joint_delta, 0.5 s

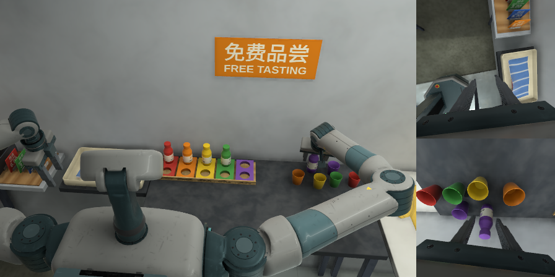R joints 99 66 -110 92 -107 55 -136, 717 -530 69, 49 -9 -87, 18 98 0, 60. L joints 98 79 -78 133 96 -97 -36, 438 399 189, 18 0 -98, 98 -1 18, 59. Torso joints 623. Base. Camera -409 -211 1076, 77 7 -63, 8 -100 -1

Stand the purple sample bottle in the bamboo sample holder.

R486491499484498485498500
